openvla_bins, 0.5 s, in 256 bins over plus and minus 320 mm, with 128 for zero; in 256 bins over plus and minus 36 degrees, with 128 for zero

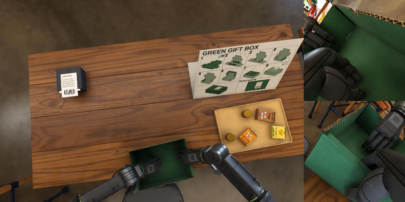R 165 270 1008, -1 15 99, -97 23 -4, 13, tips 13 31 103, 18 56 105, 3 56 105, -11 56 102, -23 54 92. L 6 305 1021, 0 3 100, -99 13 0, 14, tips 13 -26 104, 18 -53 105, 4 -52 105, -11 -53 102, -24 -54 92. Base. Camera 1851, 0 -16 -99

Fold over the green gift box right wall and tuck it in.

129 127 126 128 129 127 0 128 129 128 128 127 128 128 127 128 128 127 128 128 127 128 128 128 128 128 128 128 56 128 128 128 128 128 128 128 128 128 128 128 128 128 128 128 128 128 128
